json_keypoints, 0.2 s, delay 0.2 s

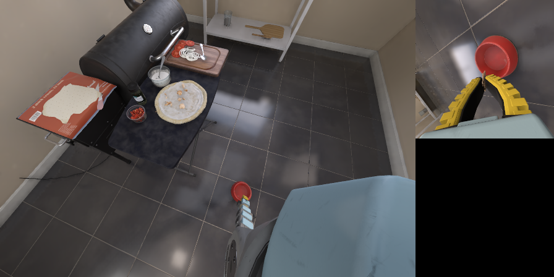R -13 -177 185, -7 -55 -83, 11 83 -55, 2. Base. Camera 239 -58 1346, 13 -40 -91, -95 -31 0
{"arm": {"points": [-4.1, -111.7, 285.6, -14.2, -186.2, 191.4, -11.7, -168.1, 179.4]}, "base": [0.0, 0.0, 0.000]}

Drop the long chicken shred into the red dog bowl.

{"arm": {"points": [-7.5, -139.6, 265.6, -17.3, -210.7, 169.0, -14.9, -193.9, 158.4]}, "base": [0.0, 0.2, 0.000]}
